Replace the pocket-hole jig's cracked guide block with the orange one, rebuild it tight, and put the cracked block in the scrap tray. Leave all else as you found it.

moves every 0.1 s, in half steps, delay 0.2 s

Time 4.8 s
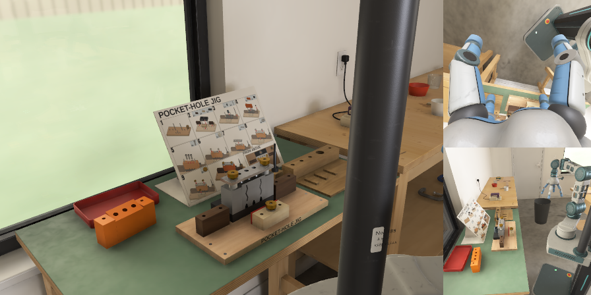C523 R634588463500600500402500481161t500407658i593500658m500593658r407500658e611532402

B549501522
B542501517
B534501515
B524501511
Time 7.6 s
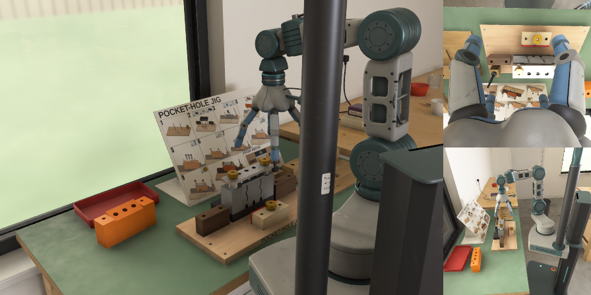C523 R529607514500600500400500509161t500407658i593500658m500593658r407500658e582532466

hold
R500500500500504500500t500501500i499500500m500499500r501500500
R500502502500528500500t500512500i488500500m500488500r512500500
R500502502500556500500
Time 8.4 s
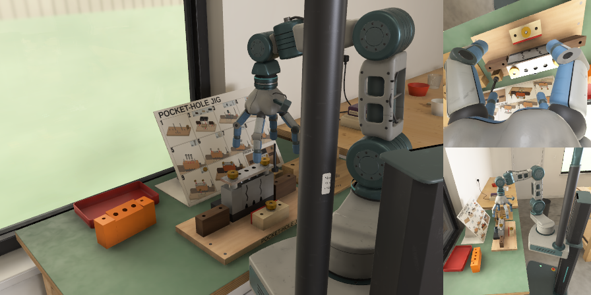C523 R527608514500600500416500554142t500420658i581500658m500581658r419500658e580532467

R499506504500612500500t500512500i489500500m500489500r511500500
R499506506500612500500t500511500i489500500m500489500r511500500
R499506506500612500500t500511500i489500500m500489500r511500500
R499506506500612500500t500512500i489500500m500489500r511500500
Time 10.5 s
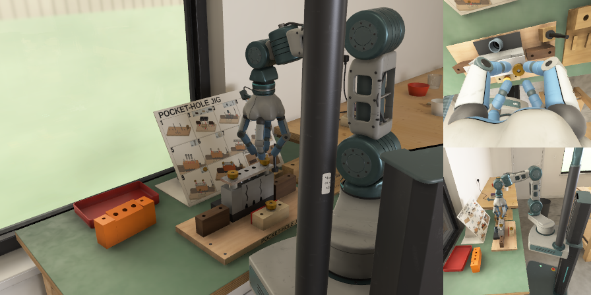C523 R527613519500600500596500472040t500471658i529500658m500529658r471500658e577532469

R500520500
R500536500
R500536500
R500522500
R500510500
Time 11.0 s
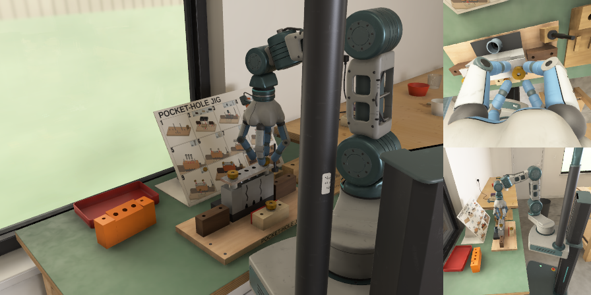C523 R527619519500600500596500472040t500470658i529500658m500529658r471500658e576532470

hold
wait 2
Rt500506500i494500500m500494500r506500500
hold
R500500500500498500500t500506500i494500500m500494500r506500500
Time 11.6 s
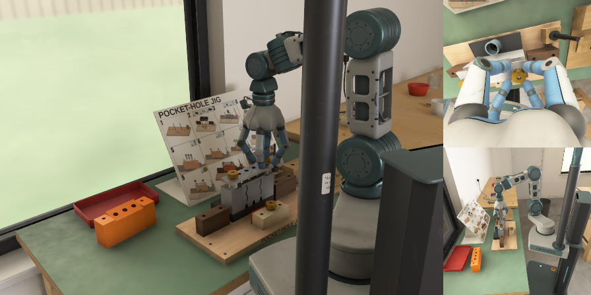C523 R527620519500600500596500472040t500470658i529500658m500529658r471500658e575532470

R500500500500492500500t500506500i494500500m500494500r506500500
R500500500500472500500t500506499i499500499m500499499r506500499
R500500500500446500500t500506500r506500500
R498502500500418500500t500501500i496500499m500496499r501500500
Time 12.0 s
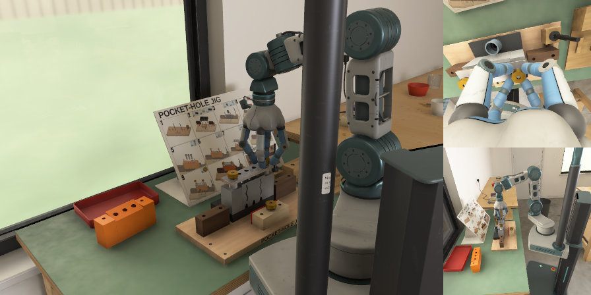C523 R527620519500600500597500477027t500478658i525500659m500524659r478500658e575532470

R500500500500396500500t500506497i486500495m500485495r509500496
R500500502500384500500t500511494i478500491m500475489r518500490
R498500502500382500500t500515491i474500486m500470484r525500485
R498500502500382500500m500470484
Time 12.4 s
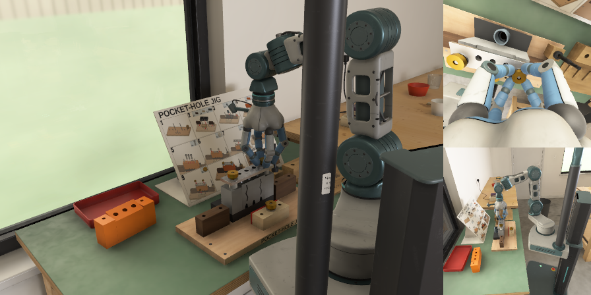C523 R527620518500600500592500540025t500481657i523500658m500525659r480500658e576532471

R497500505500382502500i475501487m500471485r524501486
R495498505500382502500t500513493i475501487r523501486
R495498505500382502500i476501487r523501487
R493500504500382500500
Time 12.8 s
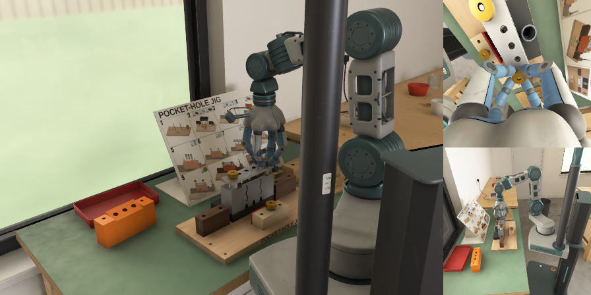C523 R527620518500600500529500596024t500482656i522500658m500525659r481500657e576532470

R491500504500382500500i476501487r524501486
R491498504498382500500i476501487r524501486
R488498502498382500500i476502487r524502486
R488500500500382502500i476502487r524502486
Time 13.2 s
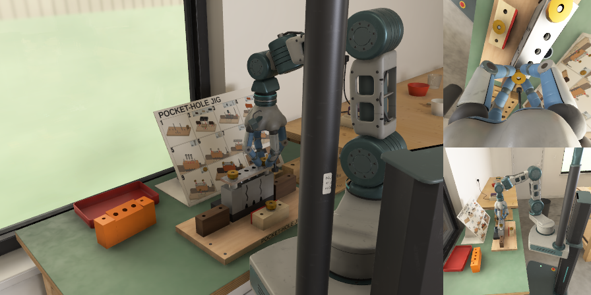C523 R528620518501600500437500578024t500482656i522500658m500525659r481500657e576532471

R487500499500380502500i476502487r524502486
R487498499500380500500i476502487r524502486
R487500497500380500500i476502487r524502486
R489500494500380500500i476502487m500472484r524502486
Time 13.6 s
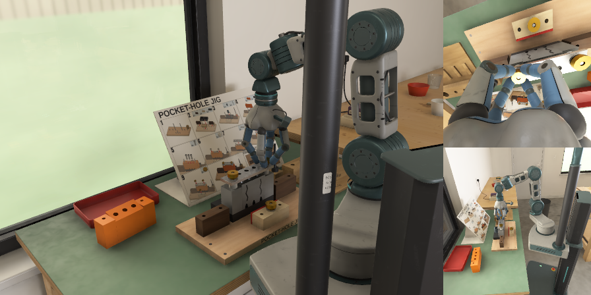C523 R528620519500600500401500514024t500482656i522500658m500524659r481500657e576532471

R489500494500380500500i476502487r524502486
R488500492500380500500i476502487r524502486
R490498492500380500500i475503487r523502487
R492500491500380500500i475503487r523503487
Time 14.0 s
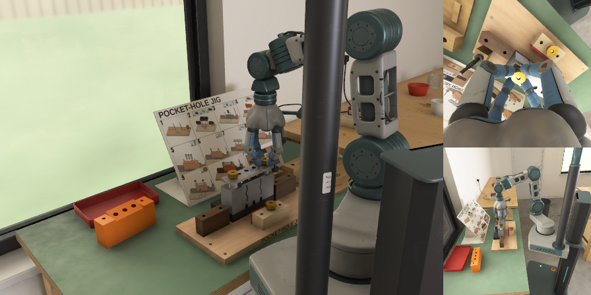C523 R528620520500600500426500433023t500482656i523500658m500524658r481500657e576532471

R494500491500384500500i475503487r523503487
R496500491500394500500t500513494i474503487m500472485r523503487
R496500491500410500500i474503487r522503487
R498500492498444500500i474503487r522503487
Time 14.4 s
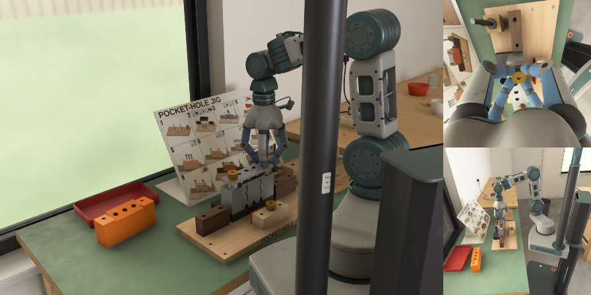C523 R527620520500600500501500400023t500482656i523500658m500524658r482500657e576532472

Ri474503486r522503487
Ri474503486r522503487
Ri474503486r522503487
R500500498500500500500i474503486r522503487
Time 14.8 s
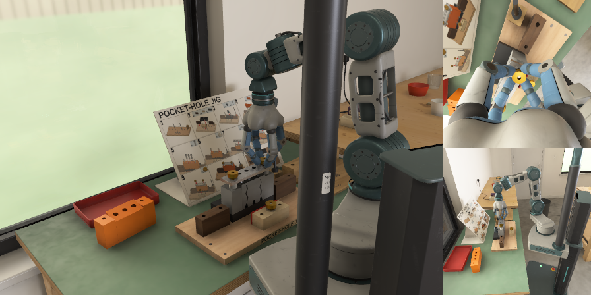C523 R526620519500600500535500406023t500482656i523500658m500524658r482500657e576533472

Ri474504486r522503487
Ri474504486r522504487
Ri474504486r522504487
R500500500500500500500i474504486r522504487
Rt500512494i474504486r522504487
Ri474504486m501471484r522504487
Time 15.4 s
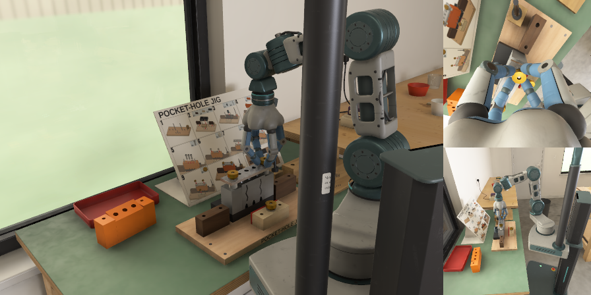C523 R526620519501600500535500406023t500482656i523500658m500524658r482500657e575533472

Ri474504486m501471484r522504487
Rt500511494i475503487m501472485r521503488
R502500498500502502500t500505498i488502495m500486494r510502495
R501500494500504502500t500499500i501500500m500501500r499500500
R500500492500520502500t500498500i502500500m500502500r498500500
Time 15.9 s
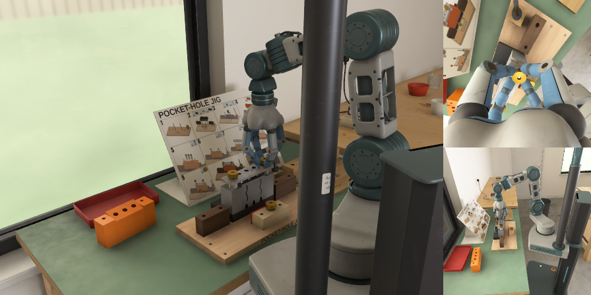C523 R526620520501600500534500406024t500482656i523500658m500524658r482500657e576533472

R501500494500544500500t500496500i504500500m500504500r496500500
R501500496500572500500t500494500i504500499m500505500r493500500
R502500498500598500500t500494500i503500499m500502499r493500500
R500500500500614500500t500494500i501500499
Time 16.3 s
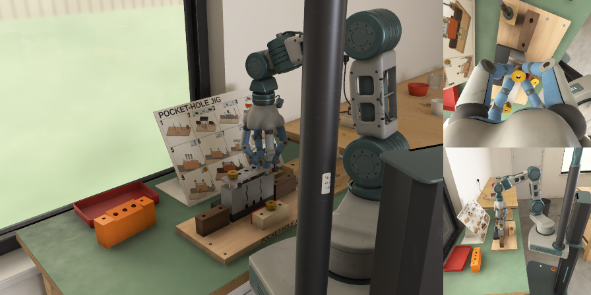C523 R527620519500600500505500400033t500476657i527500658m500528658r477500657e576532471

R498500500498618500500t500498500
R498500500498618500500i499500500
R500500500500616498500i499500500
R502500500500616498500
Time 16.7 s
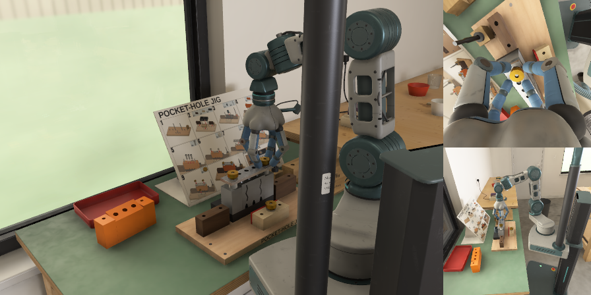C523 R526620519500600500421500439037t500472657i529500657m500528658r473500657e576532471

R500500500500618500500
R500500500500618500500
R500500500500616500500
R500500500500616500500
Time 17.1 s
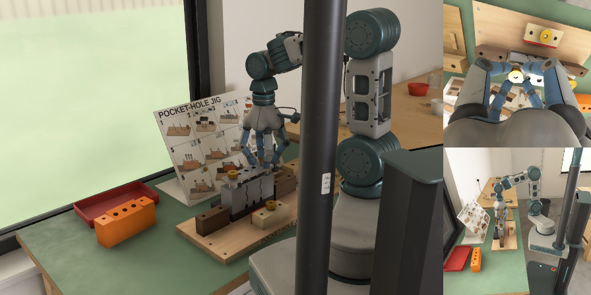C523 R527620519500600500401500510037t500472657i528500657m500528657r473500657e575532470

R500498500500618500500e501500504
R500500500500618500500
R502500500500618500500
R500500500500616500500
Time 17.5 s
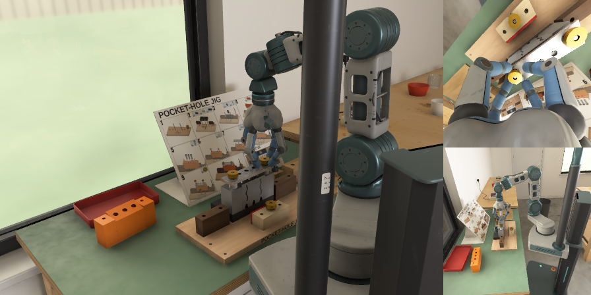C523 R527620519500600500443500582037t500472657i528500657m500528657r473500657e575532470

R498500500500616500500
R500500500500618500500
R500500500500618500500
R500500500500616500500
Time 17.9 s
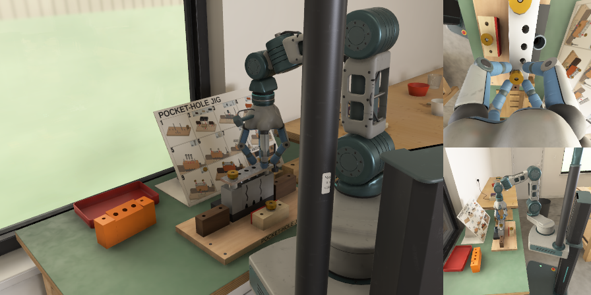C523 R527620519500600500526500596037t500472657i528500657m500528657r472500657e574532470

R500500500500616500500
R500500500500618500500
R500500500500618500500e499502496
R500500500500610500500
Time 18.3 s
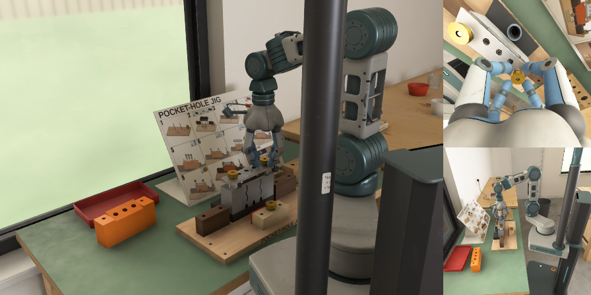C523 R526620519500600500591500542037t500472657i528500657m500528657r472500657e572532468

R502498500500598500500
R500500498500568500500
R500500500500530500500
R500500500
